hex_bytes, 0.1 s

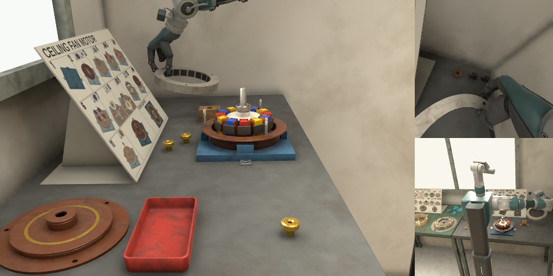R -151 213 1228, 7 100 -4, -87 8 48, 20, tips 15 26 125, 23 61 125, 9 62 125, -10 43 56, -22 42 51. Base. Camera 332, -1 34 94, 100 4 0

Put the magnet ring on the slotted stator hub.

8867617D18078047C7F1E800800800800800800800800800800800800800800800800800800
